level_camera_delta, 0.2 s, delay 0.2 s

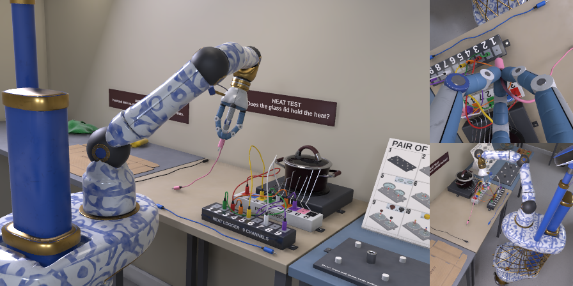R 42 326 1412, -28 94 -22, 5 24 97, 2, tips 0 -9 147, 7 5 147, -8 3 146. Base. Camera 590, 1 24 97, 100 -4 0

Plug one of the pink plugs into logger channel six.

R586503427514488494499t500506497i497495497m503497498 B500500500
